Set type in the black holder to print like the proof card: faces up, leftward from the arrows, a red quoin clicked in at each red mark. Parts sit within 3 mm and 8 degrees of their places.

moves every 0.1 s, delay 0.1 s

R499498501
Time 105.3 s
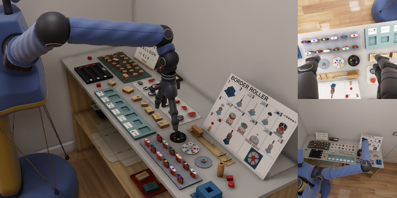C531 R522715588500600500468500595152t500408677i515590678m485590678e420604552

R497498504
R493497508e499495503
R486495516500499500500e495486507
R478492526e492485506
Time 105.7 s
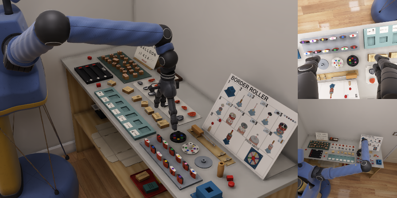C531 R520715590500600500468500595152t500408677i515590678m485590678e419603553

R471490537500499500500
R466489544500498500500
R464489546
R463489547501498500500
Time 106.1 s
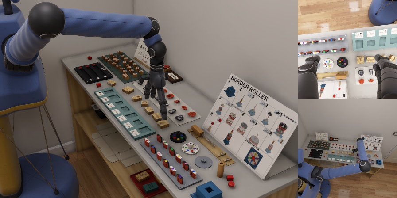C531 R506711608501600499466501594152t500408677i515590678m485590678e414596554

R463488548501498500500
R462488549501498501500
R462488549500498501500
R463489548501498501500
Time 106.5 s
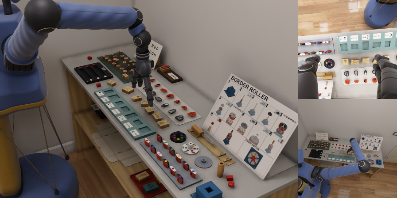C531 R491707628501600499463501593152t500408677i515590678m485590678e412591557

R463489548501498501500
R463489548501498501500
R465489545501498501500e507497508
R468490541501498501500e509501506
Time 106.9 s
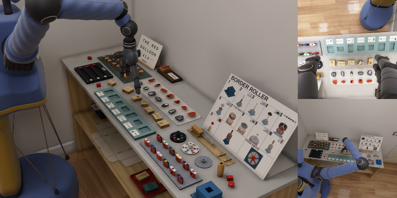C531 R478704645501600499461502592152t500408677i515590678m485590678e412586562

R475493532
R482494523
R490495513
hold
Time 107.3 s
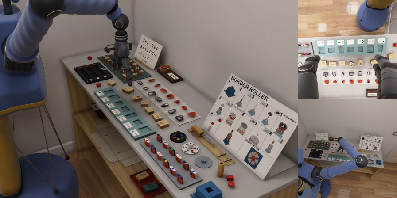C531 R469701657500600499460501592152t500408677i515590678m485590678e414584566

hold
R499499501
hold
hold
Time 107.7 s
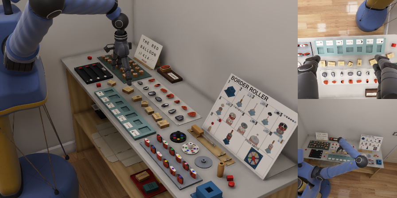C531 R469701657500600500460500592152t500408677i515590678m485590678e414584566

R498498502
R497497502
hold
hold
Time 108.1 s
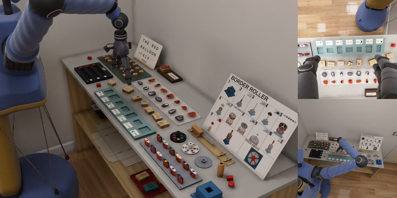C531 R468701658500600500460500592152t500408677i515590678m485590678e414583567

R499499501
hold
Re497497501
Re491488506
Re488482511
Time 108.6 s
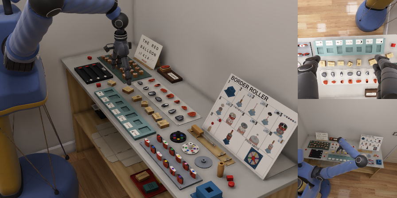C531 R469701658500600500460500592152t500408677i515590678m485590678e414583567

Re486480512
Re486481513
Re486481514
Re486481516
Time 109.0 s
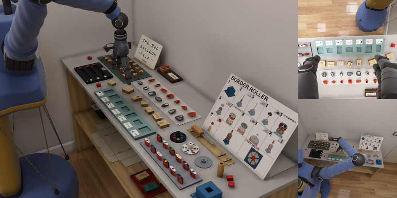C531 R468701658500600500460500592152t500408677i515590678m485590678e408574573

Re486481517
Re486481518
Re487481519
R498499500501500500500e490489510
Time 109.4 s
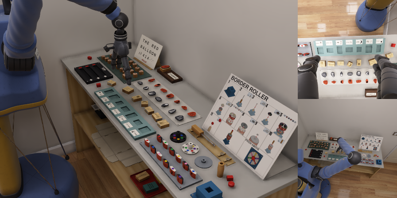C531 R468701658500600499460500592152t500408677i515590678m485590678e400563584

R497499500502502500500e496502491
R495500498504505499500e501519469
R492501495507508499500e502535449
R490502493510511499500e497545438
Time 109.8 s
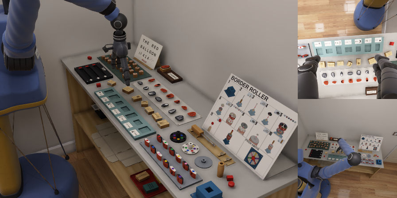C531 R467701657501600505466495594152t500408677i515590678m485590678e399569574

R488503492513513500500
R488503494513512500500
R489502496510509501500
R492501497508507501500
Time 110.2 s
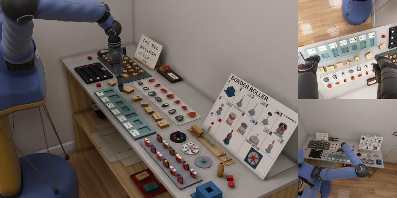C531 R463703654503598521480480596152t500408677i515590678m485590678e395583555

R493501497508506501500e486530469
R492502495509506501500e482531469
R491502494510506502500e480538464
R491502494512506502500e478543465
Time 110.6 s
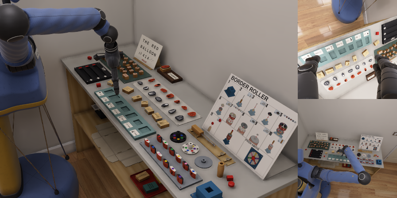C531 R460704652504594533490468594152t500408677i515590678m485590678e389595542

R492501495512505502500e477540469
R493501496511504502500
R494501498510504503500
R495501498510503503500
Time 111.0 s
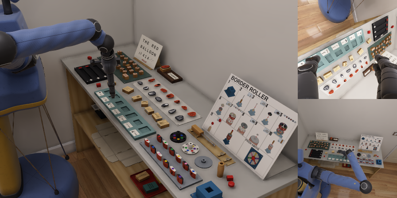C531 R458705650504587548497452587152t500408677i515590678m485590678e380612529

R497500499509502502500
R499499500509501502500
R500498500509501503500
R501499501510501504500
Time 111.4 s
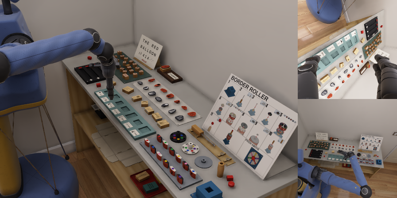C531 R457705650502579562502438579152t500408677i515590678m485590678e373627521

R503499505513499504500
R507498512516497505500
R508497526517495506500
R507497538516493507500
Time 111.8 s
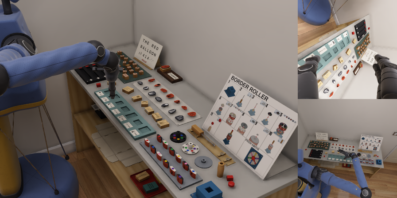C531 R459704653495566575505425566152t500408677i515590678m485590678e373634518

R503497542512492505500
R498496541508493503500
R495495539506493502500
R494496536505494502500
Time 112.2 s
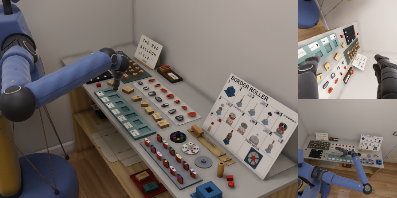C531 R460703672481552583503416554152t500408677i515590678m485590678e396663518

R495497533503494502500
R494497531502495501500
R493497532502495501500
R491496534502494501500
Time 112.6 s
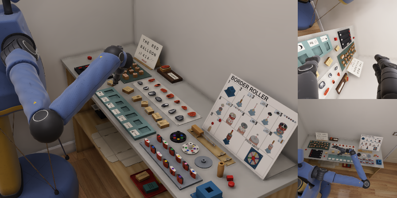C531 R458702685474548584502414550152t500408677i515590678m485590678e414689527

R490495537502493501500
R490496539501492501500
R488496542500492500500
R485495546500491500500
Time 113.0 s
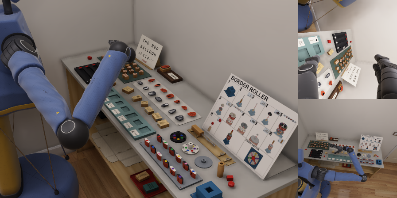C531 R454701701464546581497413549152t500408677i515590678m485590678e435707543

R482493549499491499500
R480493551497490499500
R478492553496490498500
R476492554495490498500
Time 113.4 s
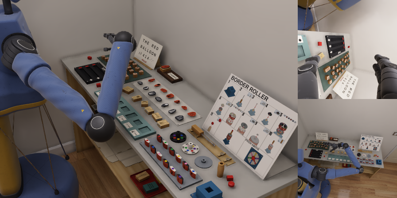C531 R447699720454548575491414550152t500408677i515590678m485590678e452713562

R477492546495491497500e540482553
R482493535496493497500e528473535
R485494527496495497500e521475528
R485494526496496497500e520472528
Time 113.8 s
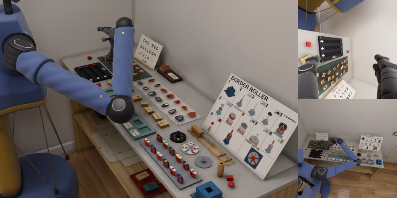C531 R439697737448555565481418554152t500408677i515590678m485590678e470708587

R483493533494495496500e524466539
R479491540492493494500
R477490545489493492500
R478489545487493490500
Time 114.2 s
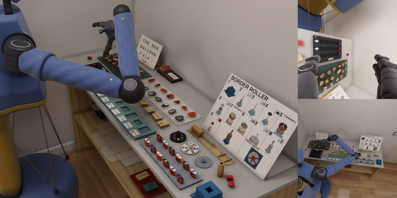C531 R430694754446566552469427561152t500408677i515590678m485590678e484690615

R481489539488495490500e518445570
R486490528490497491500e507443546
R492492519492498492500e501443528
R495494516492499492500e498445524
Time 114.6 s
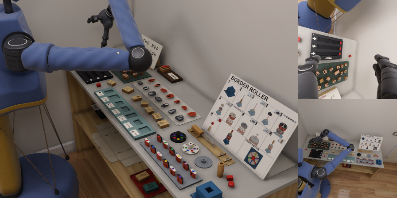C531 R425692766452579539458441569152t500408677i515590678m485590678e489672635

R496492517492499493500e495442522
R498495515492500493500e492445519
R500494513493500492500e490447517
R501493512493500492500e487446517
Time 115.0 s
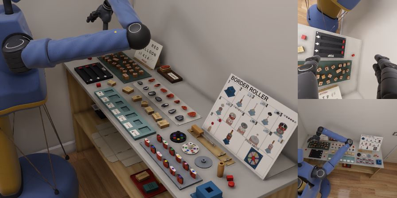C531 R425689772461588527451455575152t500408677i515590678m485590678e486643648

R502494513492501491500e484446522
R507493515490502488500e481447532
R509493515490502487500e479450536
R509494513491503488500e477452528
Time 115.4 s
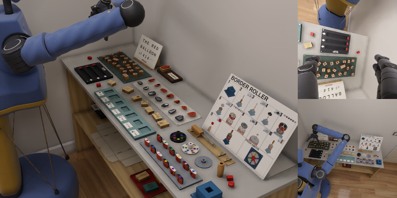C531 R428687778475595516447473581152t500408677i515590678m485590678e478620661

R508495509493503490500e475453519
R507496506494503491500e473454515
R508495506494503491500e471455516
R509496508494503490500e468455520
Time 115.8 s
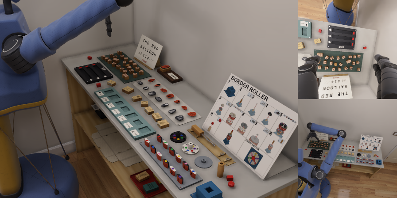C531 R432685780488599507448488585152t500408677i515590678m485590678e466601668

R509496509494503490500e468459521
R506497506495503491500e473469517
R503498503497502494500e482481510
hold
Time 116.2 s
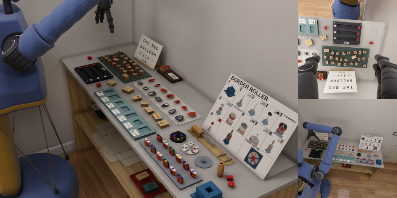C531 R436685783499600500451499587152t500408677i515590678m485590678e457589675

hold
R499499501
hold
R498500501t500507500i500494500m500494500
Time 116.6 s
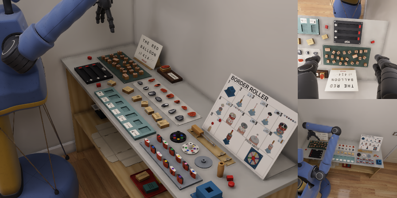C531 R436684783500600500451500587152t500408677i515590678m485590678e454586676

R499503499500498500500t500512500i500488500m500488500e498497497
R502506497500495500500t500511500i500489500m500489500e497495495
R505511494500490500500t500509499i500490499m500490499
R507517491500486500500t500507500i500489500m500489500
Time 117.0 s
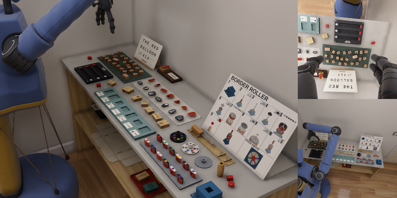C531 R437687781500600500445500583134t500421677i515577678m485577678e454585674

R509522488500483500500t500506500i500489500m500489500
R511524488500481500500t500506500i500488500m500488500
R511524487500480500500t500507500i500489500m500489500
R510524487500480500500t500507500i500489500m500489500e508508489
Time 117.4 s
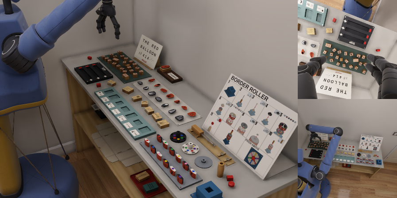C531 R442696777499600500427500568115t500428677i515565678m485565678e457588671

R510524487500480500500t500508500i500488500m500488500
R510524487500480499500t500508500i500488500m500488500
R511524487500480499500t500509500i500488500m500488500
R511525487500480500500t500509500i500488500m500488500
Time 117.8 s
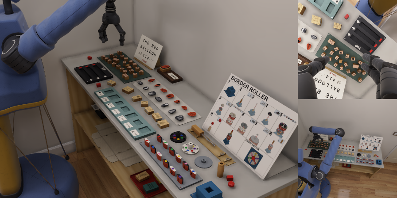C531 R447708770500600500409500541089t500438677i515550678m485550678e461593666

R511524488500480500500t500509500i500488500m500488500
R511524487500480500500t500509500i500488500m500488500e508509491
R510523487500480500500t500509500i500488500m500488500e507508491
R510525487500480500500t500511500i500488500m500488500e508510491
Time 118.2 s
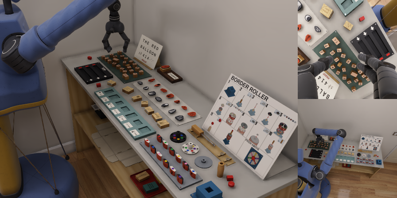C531 R452719765499600500401499512064t500449677i515536678m485536678e465596662

R511525487500480499500t500512500i500494500m500494500
R511524487500480499500t500512500i500494500m500494500
R511524487500481500500t500513500i500496500m500496500
R511524487500481500500t500513500
